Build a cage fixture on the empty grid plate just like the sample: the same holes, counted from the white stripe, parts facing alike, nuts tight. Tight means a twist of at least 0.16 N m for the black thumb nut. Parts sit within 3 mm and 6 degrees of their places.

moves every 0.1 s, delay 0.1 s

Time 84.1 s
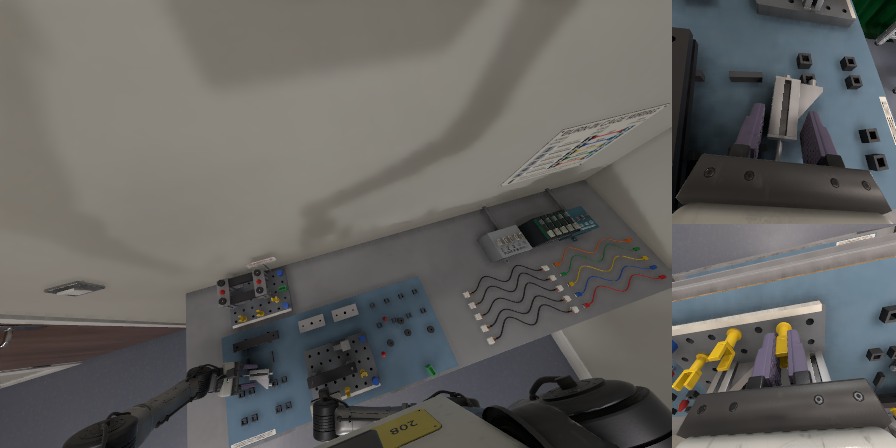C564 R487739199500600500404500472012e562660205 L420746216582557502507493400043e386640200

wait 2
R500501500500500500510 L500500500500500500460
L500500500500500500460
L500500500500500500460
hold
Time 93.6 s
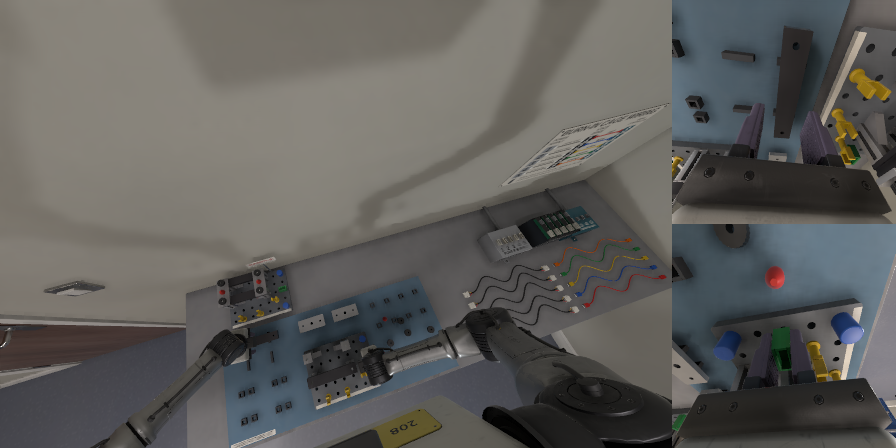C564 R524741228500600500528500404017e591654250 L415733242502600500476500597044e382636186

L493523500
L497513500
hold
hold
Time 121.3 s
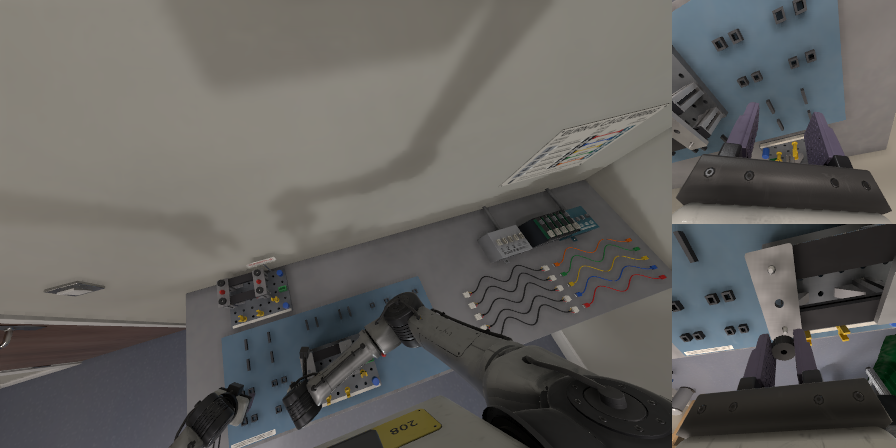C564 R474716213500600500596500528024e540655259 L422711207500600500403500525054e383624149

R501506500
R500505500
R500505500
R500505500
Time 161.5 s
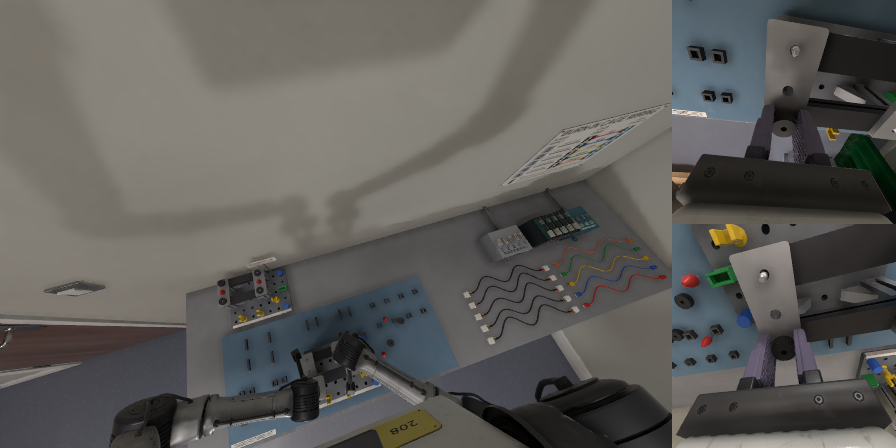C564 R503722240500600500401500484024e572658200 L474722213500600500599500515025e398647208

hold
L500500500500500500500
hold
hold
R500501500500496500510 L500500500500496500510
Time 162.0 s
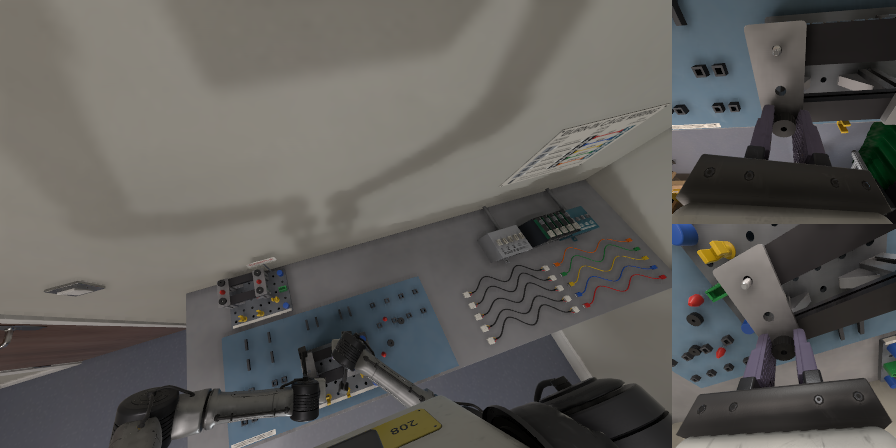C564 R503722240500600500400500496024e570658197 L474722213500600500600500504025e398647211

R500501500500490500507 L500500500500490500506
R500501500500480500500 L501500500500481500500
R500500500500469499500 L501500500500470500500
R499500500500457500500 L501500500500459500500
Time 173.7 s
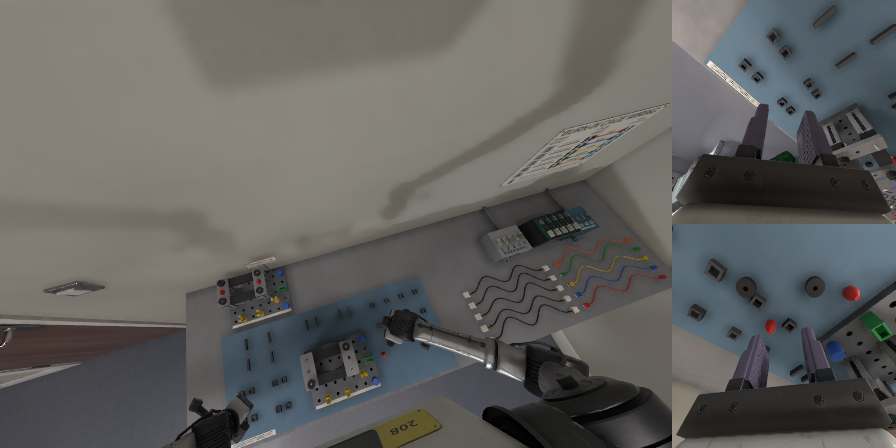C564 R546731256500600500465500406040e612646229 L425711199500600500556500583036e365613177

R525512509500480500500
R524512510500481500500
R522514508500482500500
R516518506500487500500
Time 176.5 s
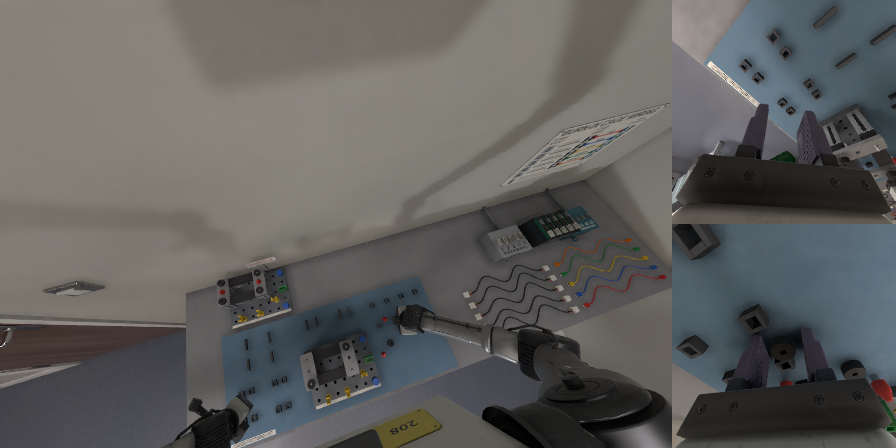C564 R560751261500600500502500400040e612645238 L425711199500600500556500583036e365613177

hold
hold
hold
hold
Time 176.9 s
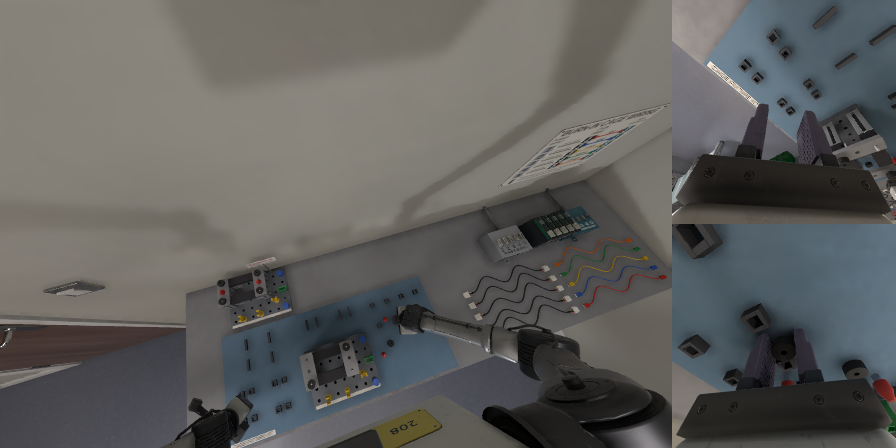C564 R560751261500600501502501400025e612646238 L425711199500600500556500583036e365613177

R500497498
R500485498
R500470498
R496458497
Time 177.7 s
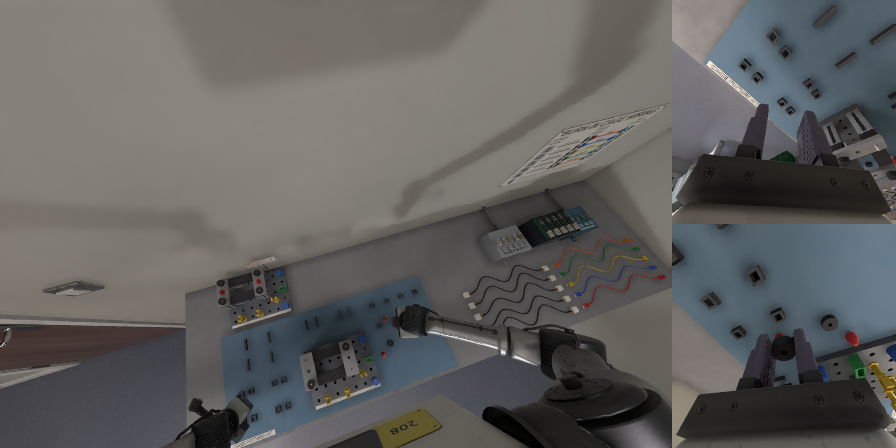C564 R552730258500600500502500400025e619640238 L425711199500600500556500583036e365613177

R449481484
R450482483
R450482482
R450482483
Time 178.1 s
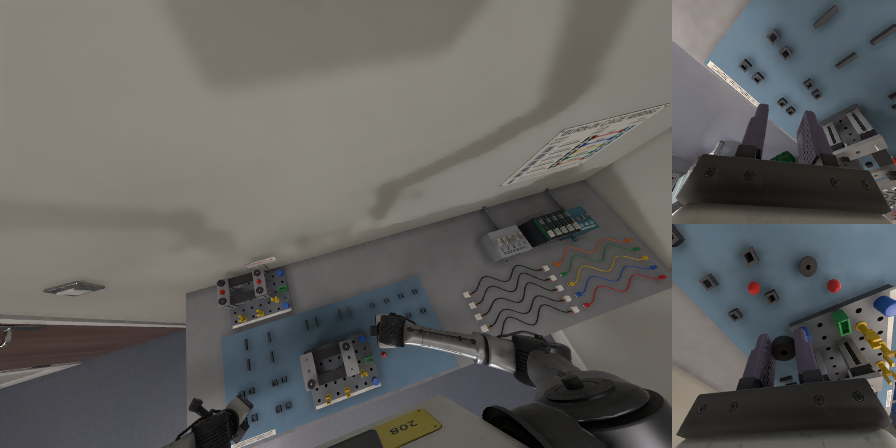C564 R531722251500600500502500400025e609648235 L425711199500600500556500583036e365613177

R450482484e461519496
R450482483
R450482483
R451483482
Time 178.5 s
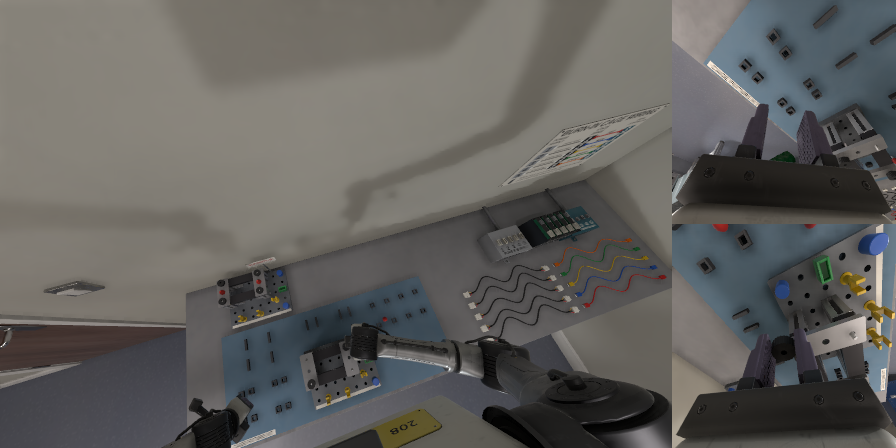C564 R510715244500600500502500400025e593656233 L425711199500600500556500583036e365613177

R450483483
R450482483
R450481483
R451482483
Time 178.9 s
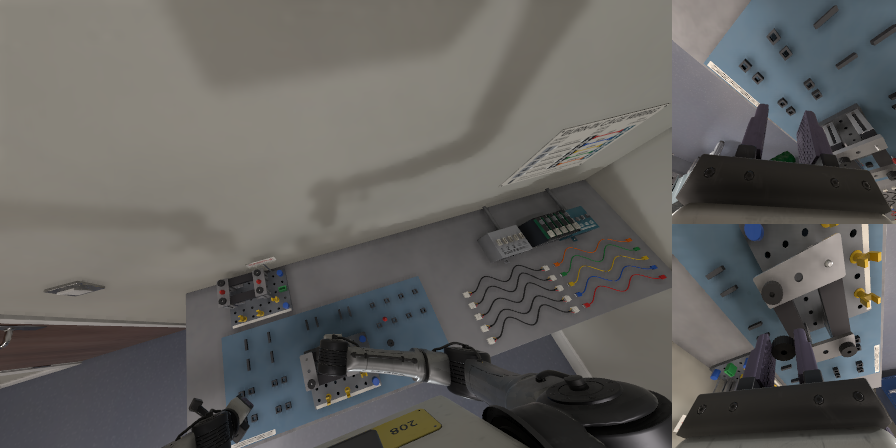C564 R492708238500600500502500400025e574662229 L425711199500600500556500583036e365613177

R452484483
R460494486
R471506490
R485518495
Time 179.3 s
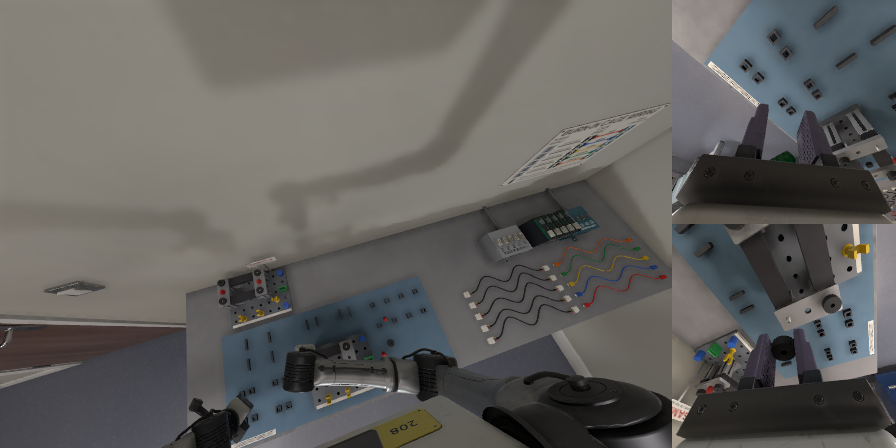C564 R472703231500600500502500400024e554663226 L425711199500600500556500583036e365613177

R494525498
R499525500
R500521500
R500512500
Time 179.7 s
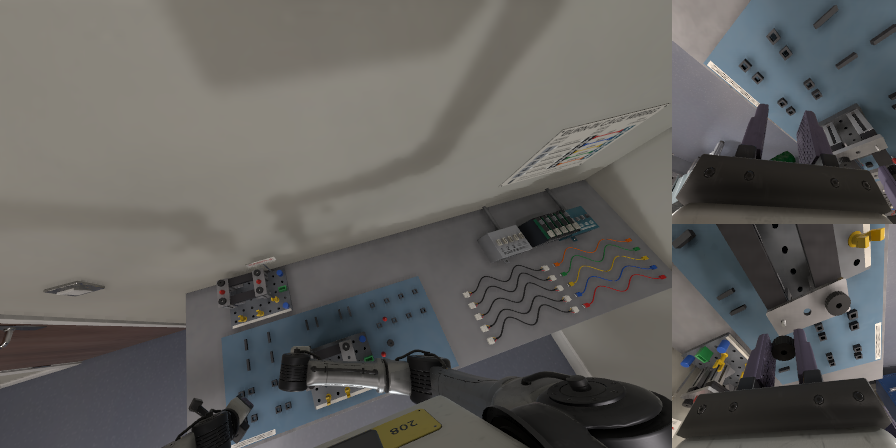C564 R469713230500600500502500400024e550662225 L425711199500600500556500583036e365613177

R500505500
hold
hold
hold
R501507500
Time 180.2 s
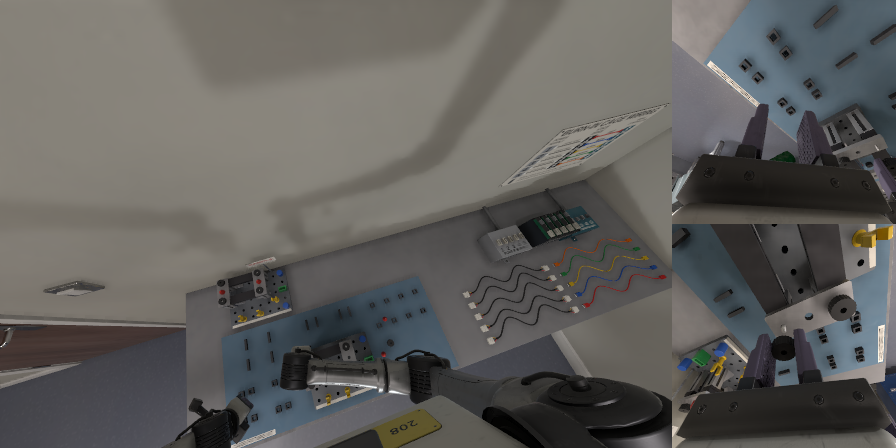C564 R469715230500600500502500400024e550662225 L425711199500600500556500583036e365613177

R502513500
R502512500
R501507500
R500504500
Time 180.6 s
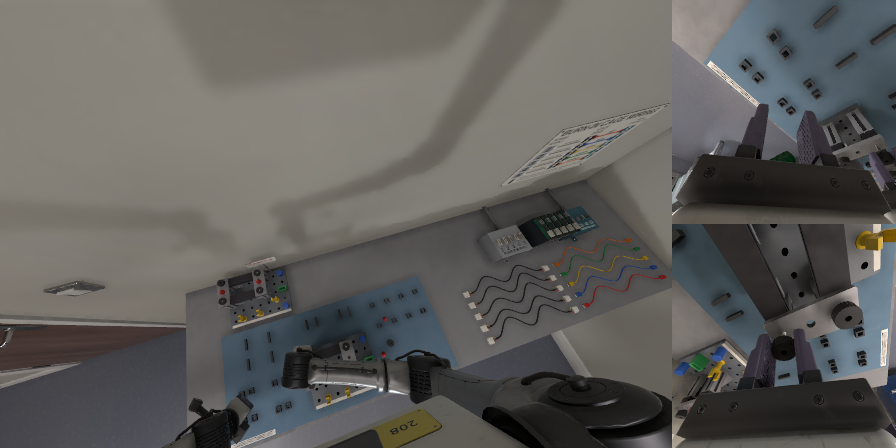C564 R469719230500600500502500400024e550662225 L425711199500600500556500583036e365613177

R500505500
R500505500
R501506500499500499500
R501504500
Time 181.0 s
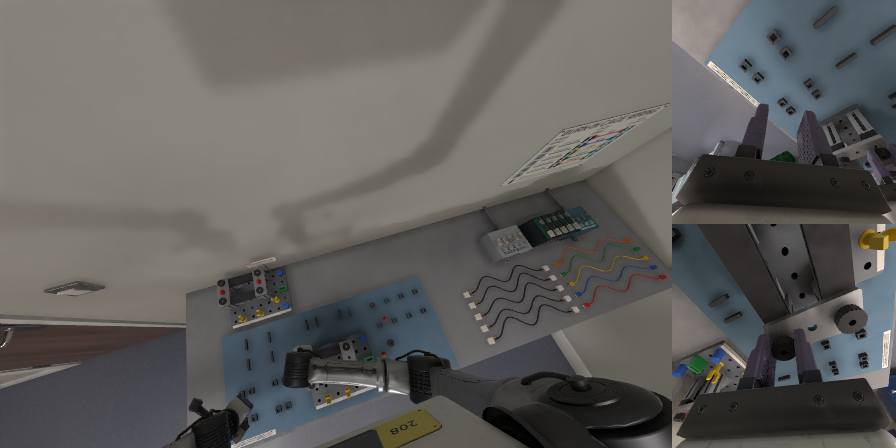C564 R469721230500600500502500400024e550662225 L425711199500600500556500583036e365613177

hold
hold
R500501500500500500512
hold
hold
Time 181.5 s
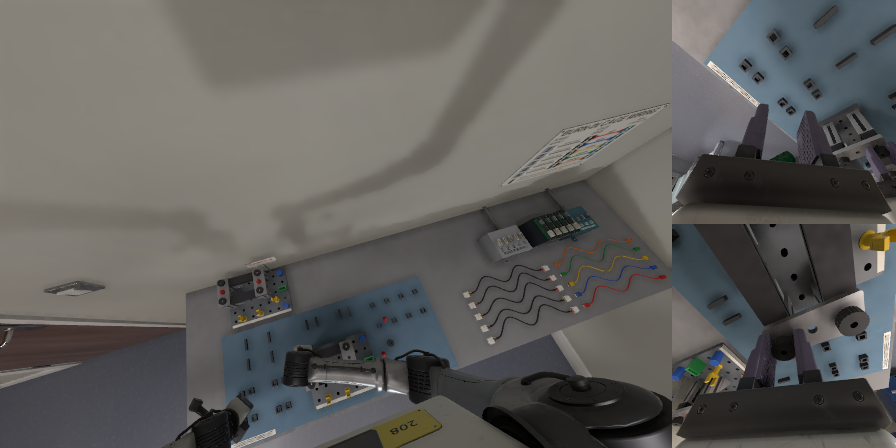C564 R469721230500600500502500400024e550662225 L425711199500600500556500583036e365613177

hold
hold
R500500500
R500492500 L501495501500498500503
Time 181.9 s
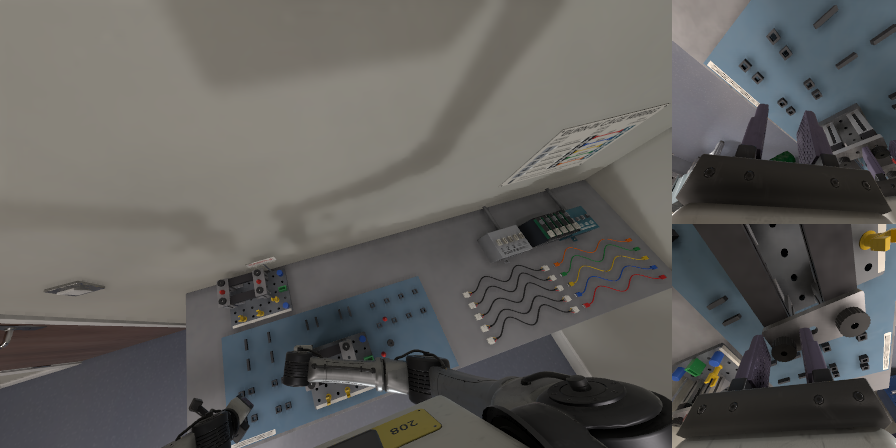C564 R469722230500600500502500400036e550662225 L425711199500600500556500583036e365613177

R500477500 L504485503500497500500
R504465501500499500504 L508483506500492500500
R510460502500497500500 L511489508500486500500e501503504
R523470503500492500500 L514497509500482500500
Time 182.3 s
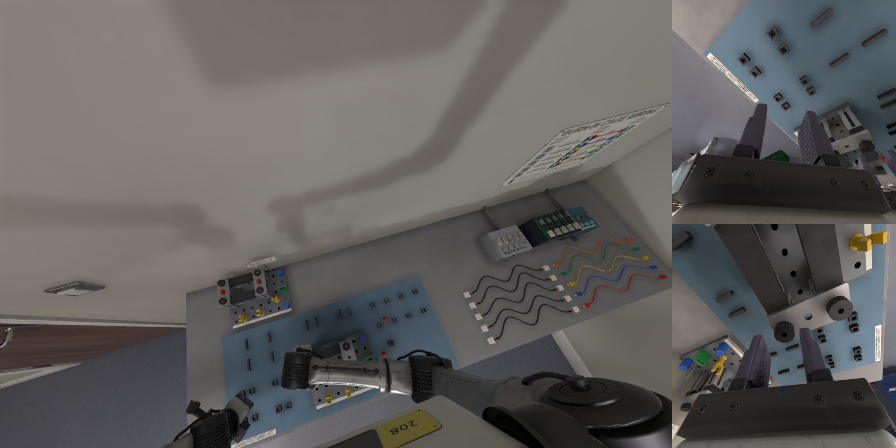C564 R470711230500600500503500400036e551663225 L427706201500600500549500587039e365612177

R536490505500486500500 L515500510500481500500
R546507507501482499500 L516502510500481500500
R550514508500480499500 L516503511500481500500
R550515507500480500500 L515503512500480500500
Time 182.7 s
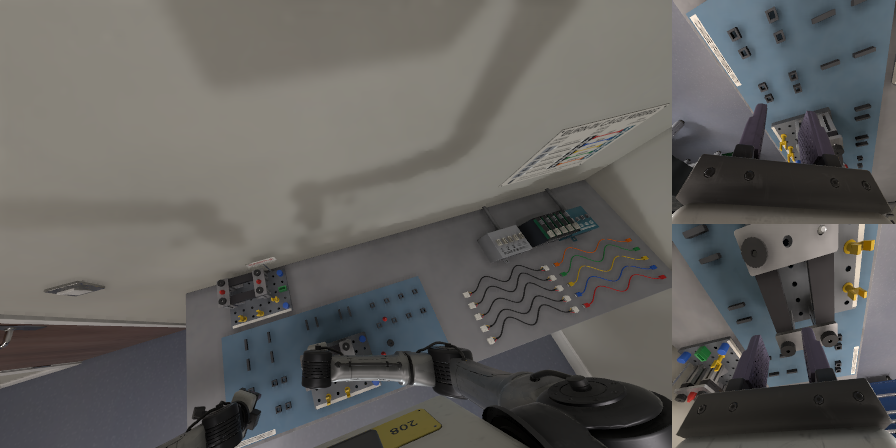C564 R485708232500600500523500403040e564663230 L433706205500600500524500597039e367617178

R550515507500481500500e549489524 L515502512500480500500
R550515507500481500500e547486523 L516502511500481500500
R550515509500481500500 L516502511500481500500
R551515507500480500500 L516503511500481500500
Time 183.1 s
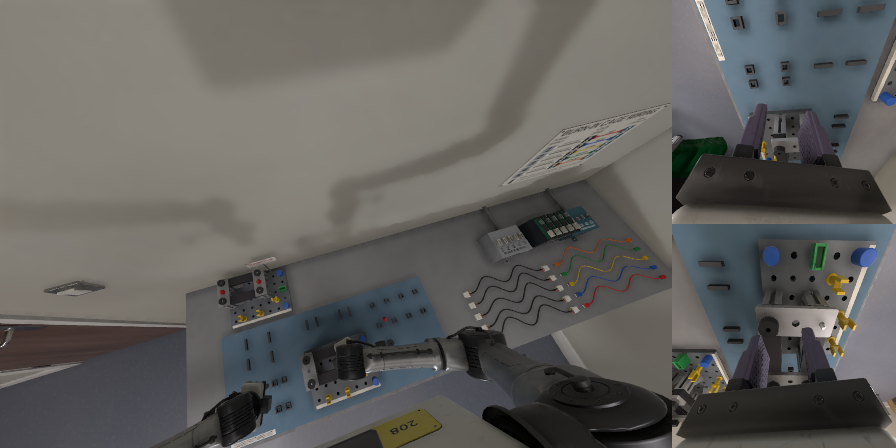C564 R506714235500600500549500413040e585658239 L439707209500600500495500600039e372624179

R551515507500481500500 L515503511500481500500
R550514508500481500500 L515502511500480500500
R550514508500481500500 L516502511500480500500
R549515507500481500500 L516502511500481500500
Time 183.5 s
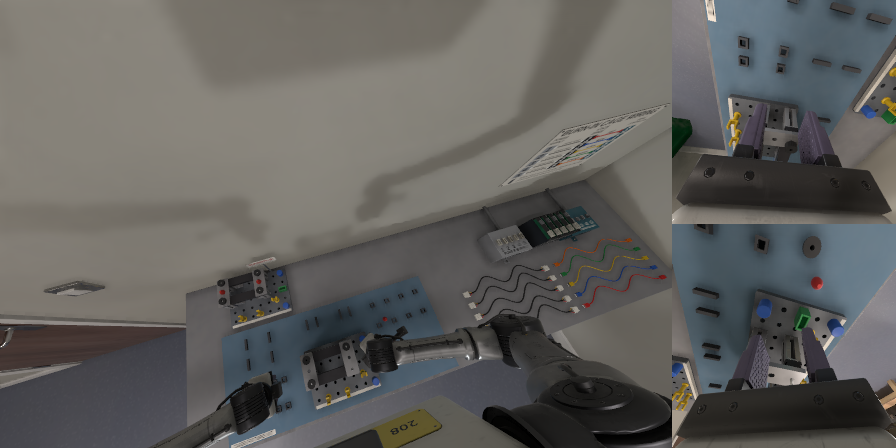C564 R527720238500600501572500430040e602650246 L446708214501600500467500594039e377631180

R548517507500481500500 L516502511500481500500
R539524506500484500500 L515502511500481500500
R527536504499490500500 L515503511500481500500
R513542501499495500500 L514502511500481500500
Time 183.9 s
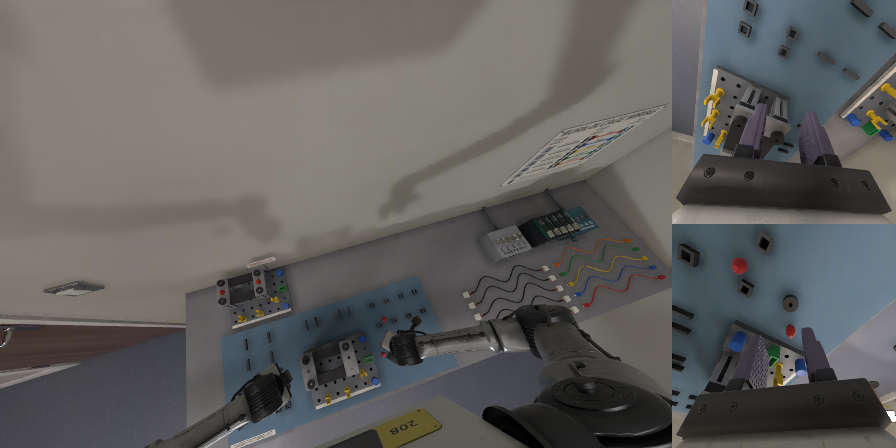C564 R545729241500600500586500450040e614641251 L453709219501600500443500582039e383637180

R504539501 L515502511500481500500e517515503
R501526500 L516502511500481500500e518514504
R500512500 L516502511500480500500
L516502511500481500500
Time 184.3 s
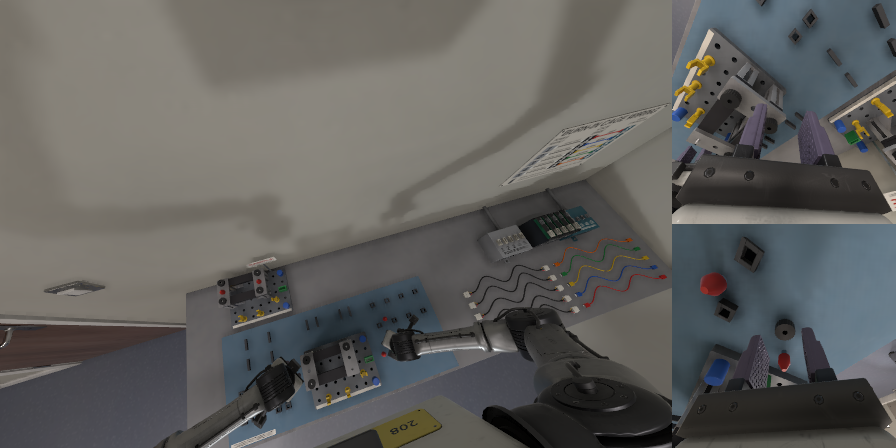C564 R547743241500600500588500452040e610644250 L459710223500600500422500563039e391643181

L515503511500481500500
L515502511500481500500
L516502510500481500500
L513504509500483500500
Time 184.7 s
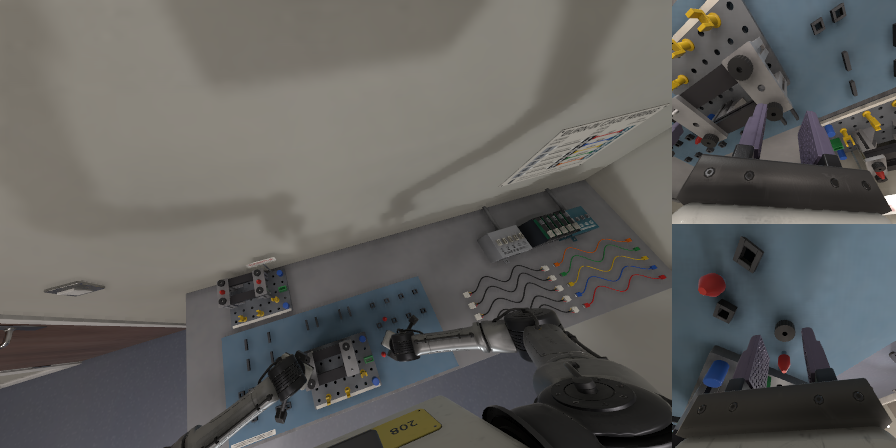C564 R547743241500600500588500452040e609644249 L465711228501600500408501539039e399649180

L510507507500488500500
R500500500 L505507504500482501500
L502504503500465500500
L501501500500458500500
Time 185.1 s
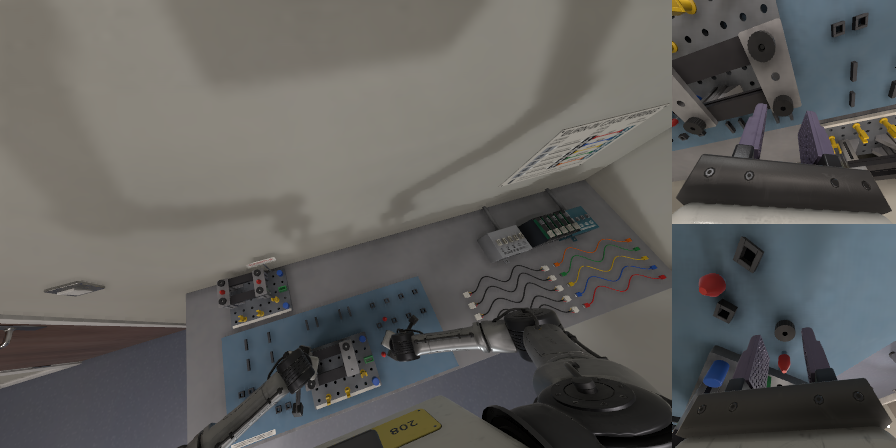C564 R547743241500600500588500452040e609644249 L469713230500600500401500513039e407653179

L500500499500463500500e518504481
L500500500500471500500
L499500501500474500500
L500500499500480500500
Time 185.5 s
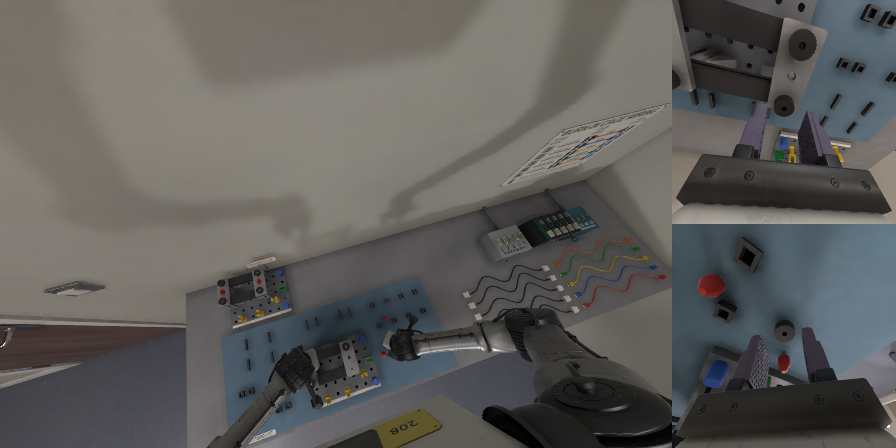C564 R547743241500600500588500452040e609644249 L469713230500600500406500467039e414655171

L501500500500489500500
L500500500
hold
hold
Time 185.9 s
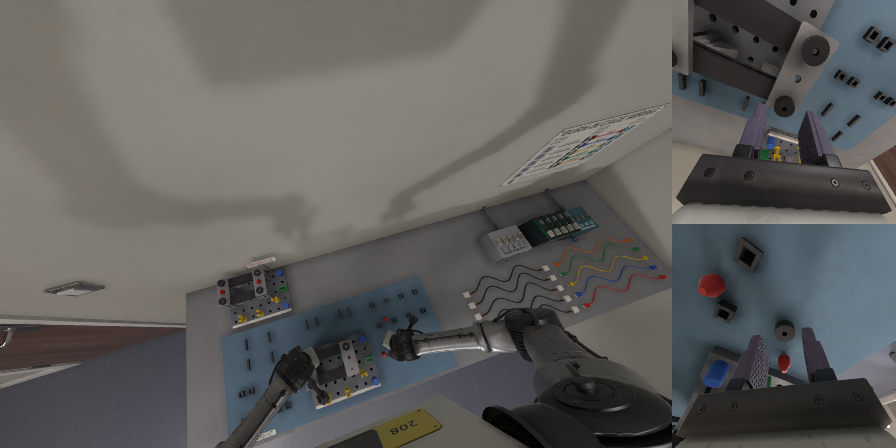C564 R547743241500600500588500452040e609644249 L469713230501600500414500449039e418655168

R500508500 L500508500
R501516500 L500516500
R500519499 L500519500
R500517499 L501517500
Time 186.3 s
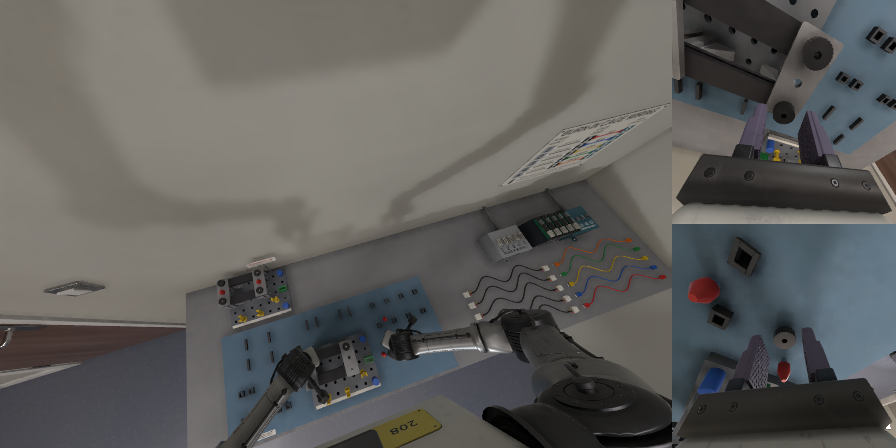C564 R548747241500600500588500452040e608646249 L469717230501600499414500450039e418655168

R500510500 L500510500
L500504500
R500500500
R500500500501500500460 L500500500500500500461
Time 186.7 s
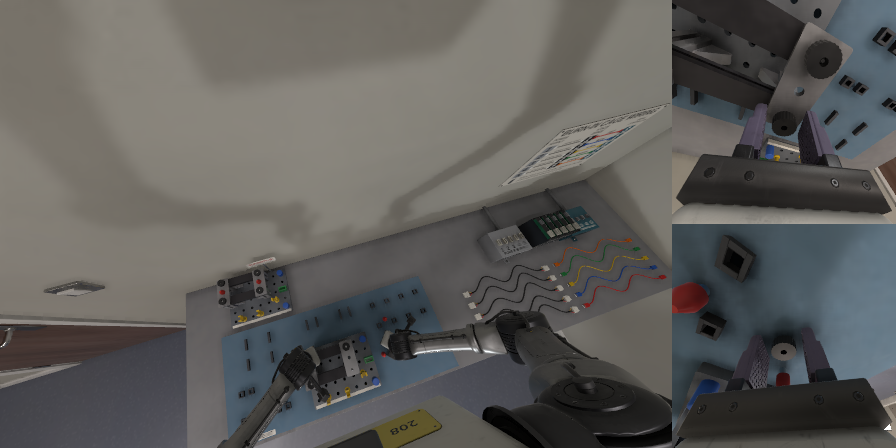C564 R547751241500600500588500452040e605647248 L469721230501600500414500450039e419656168

hold
R500500500500500500500
hold
hold
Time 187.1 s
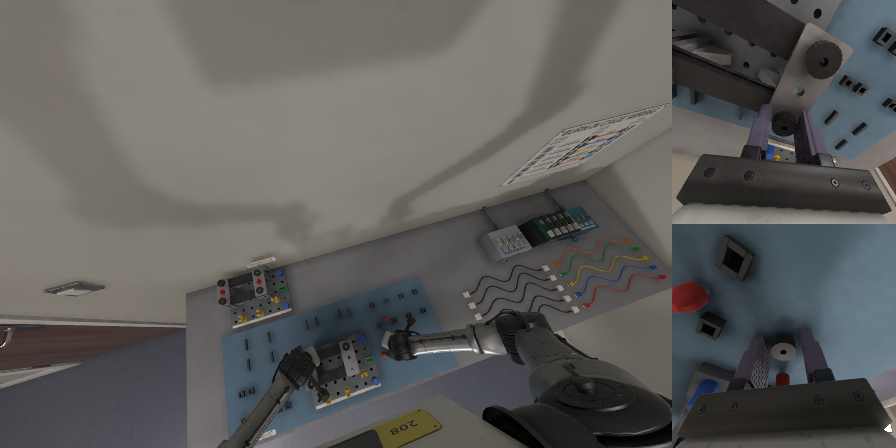C564 R548751241500600500588500452033e605647248 L469721230501600500414500450025e419656168

hold
hold
hold
R499498500
R498486499
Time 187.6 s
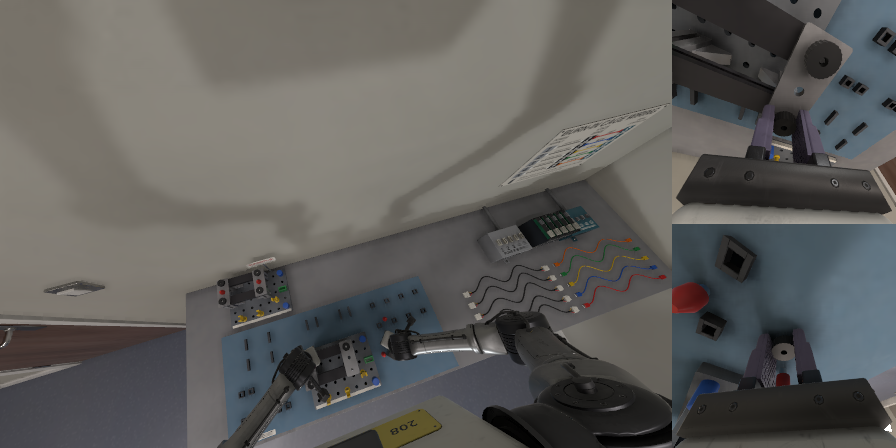C564 R547751241500600500588500452023e605647248 L469721230501600500414500450024e419656168

R495472498500499500500
R485464493500495500500
R473462488500489500500
R464463484500486499500
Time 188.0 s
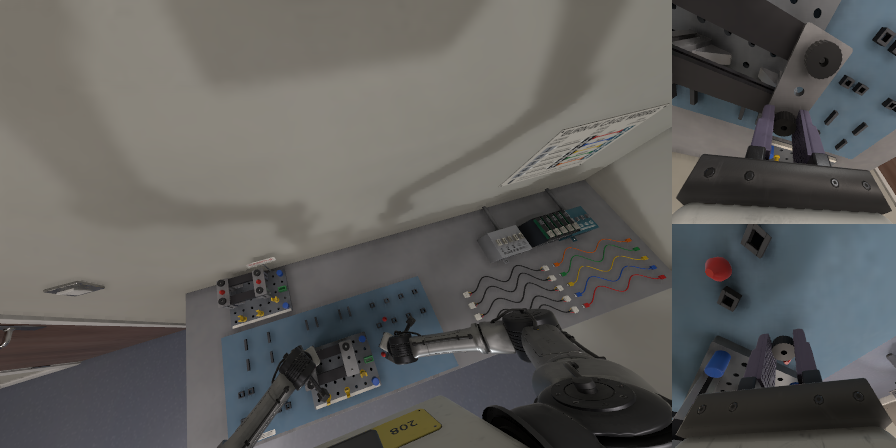C564 R543740239500600500590501456023e609645249 L469721230501600500414500450024e419656168

R461466483500485499500
R460467482500485500500
R460467481500485500500
R460468482500485500500
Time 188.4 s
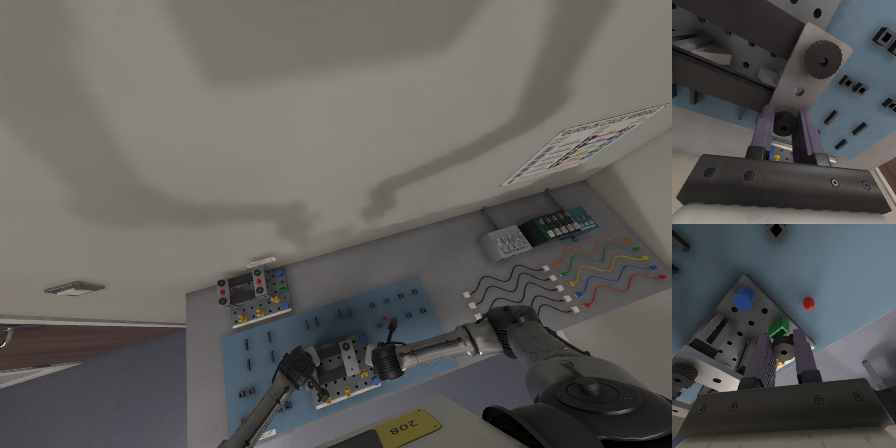C564 R527725232500600500597500476023e602648251 L469721230501600500414500450024e419656168

R461469482500485500500
R464473483500486500500
R469480486500487500500
R479495491499492500500
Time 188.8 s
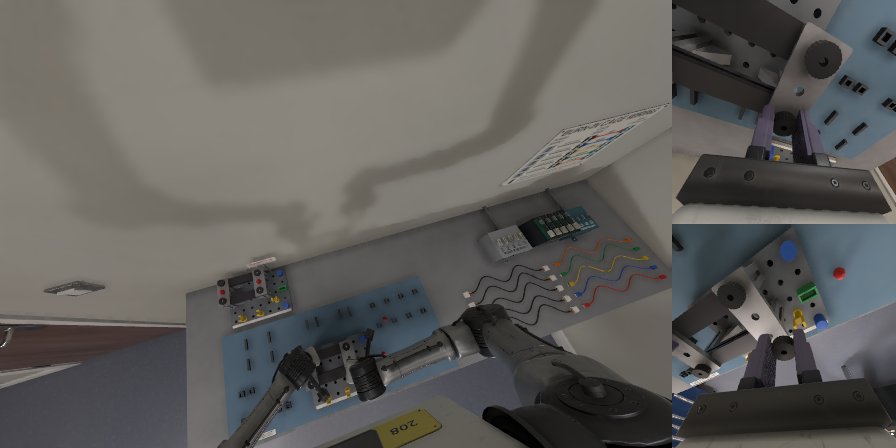C564 R512713225500600501600500497023e589654252 L469721230501600500414500450024e419656168

R489509496499495500500
R496511498500487500500
R499504499500476500500
R500500500500470500500
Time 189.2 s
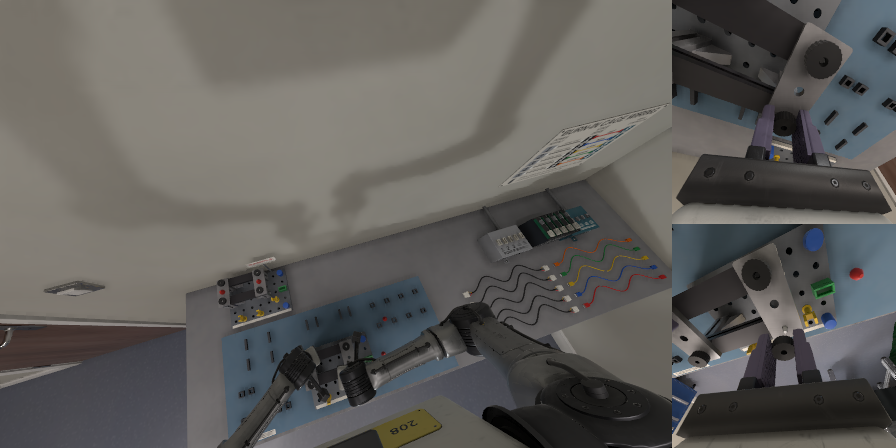C564 R507715223500600500600500509023e582656253 L469721230501600500414500450024e419656168

R501500501500470500500
R501500500500478500500
R500500500500488500500
R500500500500495500500
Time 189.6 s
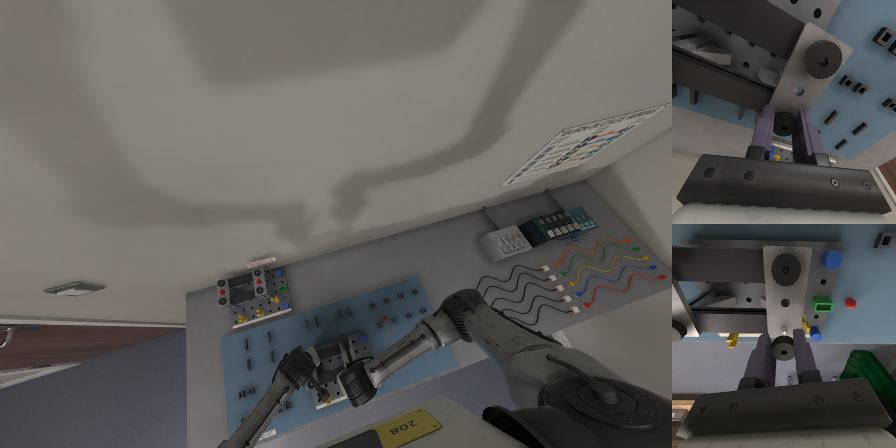C564 R507715223500600500588500548023e578654261 L469721230501600500414500450024e419656168

hold
hold
hold
R500508500
R501516500
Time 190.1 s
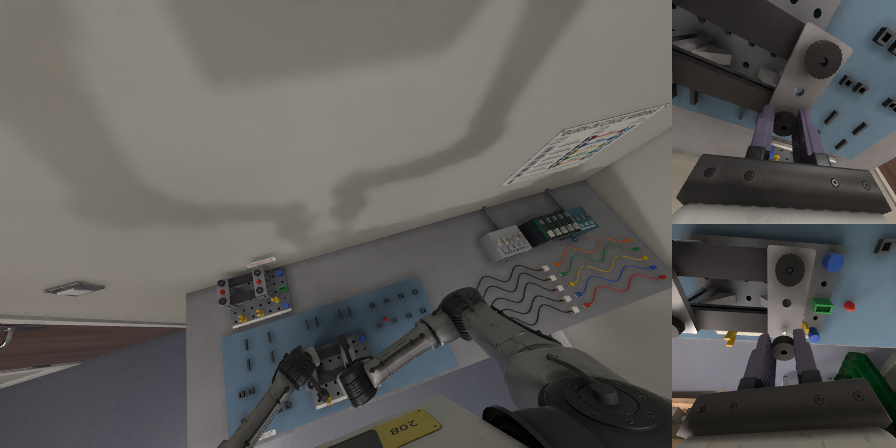C564 R507715223500600500586500551023e578653262 L469721230501600500414500450024e419656168

R501515500
R501508500499500500500
R500505500
R500506500
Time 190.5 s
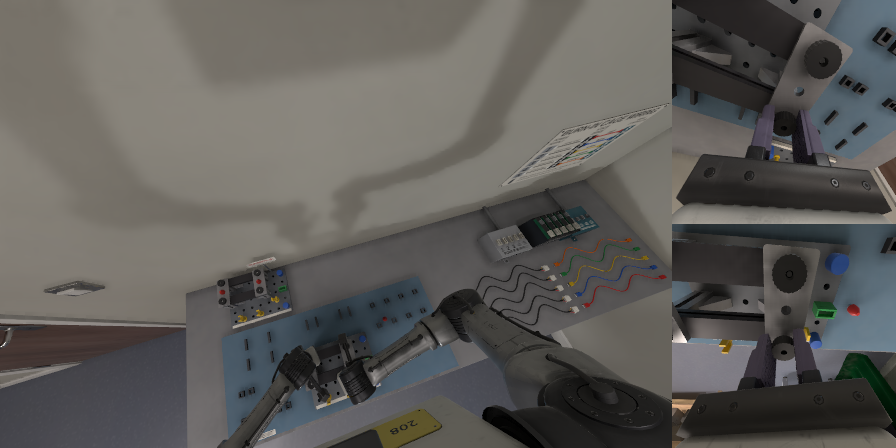C564 R508720223500600500586500550023e577654261 L469721230501600500414500450024e419656168

hold
hold
hold
R500501500500523500500 L500500500500523500500
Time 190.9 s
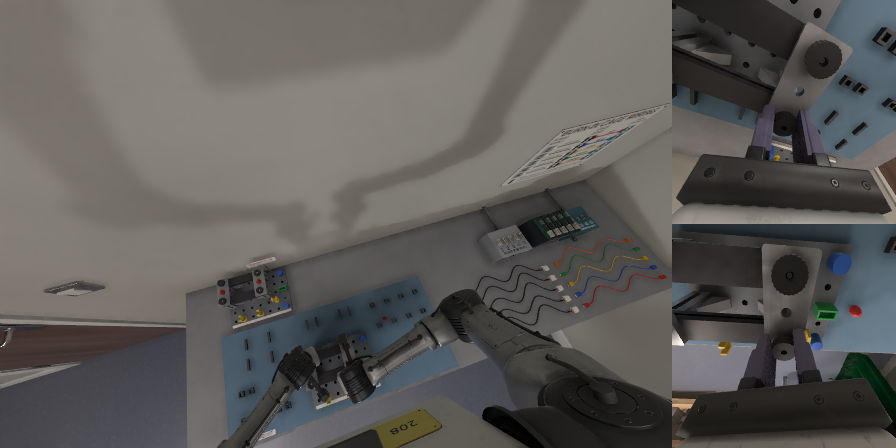C564 R508721223500600500586500550023e577654260 L469721230501600500414500450024e419656168

R500501500500546500500 L500500500500546500500e472496527
R500501500500558500500 L500500500500558500500
R500501500500558499500 L500500500500558500500
R500501500500558499500 L500500500501558500500
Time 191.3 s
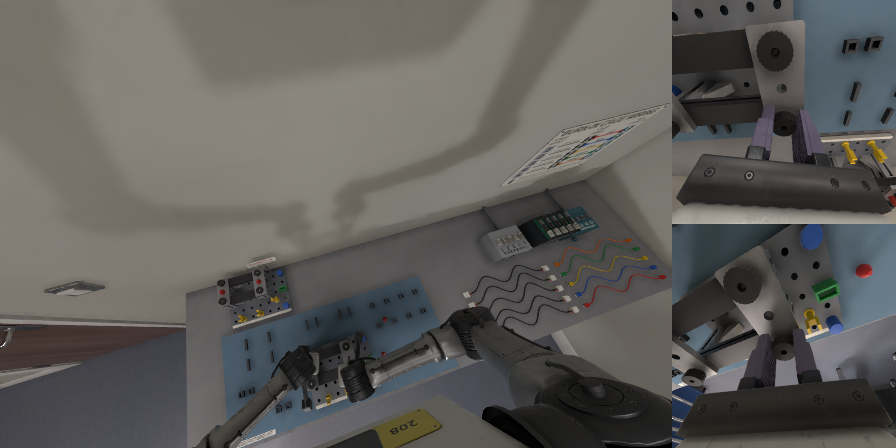C564 R508721223500600500600500491023e582656251 L469721230500600499401500510024e411654177

R500501500500558500500 L500500500501557500500
R500501500500559500500 L500500500500557500500
R500501500500559500500 L500501500500557500500e483491536
R500501500500559500500 L500501500500558500500
